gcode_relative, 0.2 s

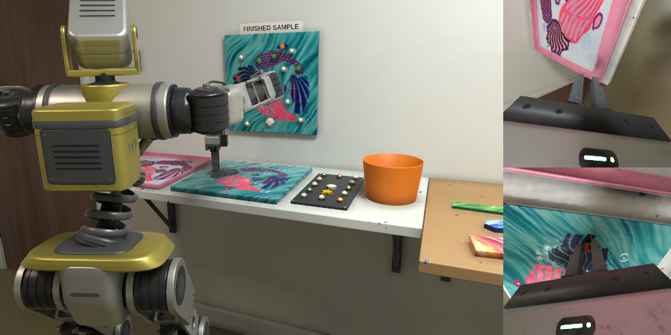R 526 -149 31, 0 0 -100, 100 1 0, 16. L 444 282 131, 54 -20 -82, -77 28 -57, 14. Base. Camera -869 -394 416, 96 8 -27, 8 -100 -2

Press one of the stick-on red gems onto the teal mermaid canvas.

T1 G91 G1 X0.0 Y0.0 Z0.0 A0.0 B0.0 C0.0 S30.3
T2 G91 G1 X0.2 Y-0.5 Z0.5
